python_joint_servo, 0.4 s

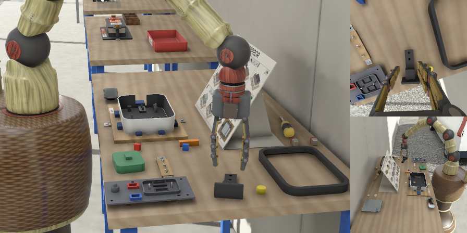R joints 60 29 24 79 0 48 70, 355 -567 77, 0 0 -100, 75 -66 0, 56. Torso joints 229. Base. Camera -467 -1617 658, 50 80 -33, 85 -53 1
arm.servo_j([1.054, 0.499, 0.420, 1.373, 0.006, 0.845, 1.228])
arm.gripper.move(0.056)
torso.move(0.229)
base.move(0.000, 0.000, 0.000)

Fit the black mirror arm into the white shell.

arm.servo_j([1.092, 0.524, 0.408, 1.341, 0.001, 0.858, 1.179])
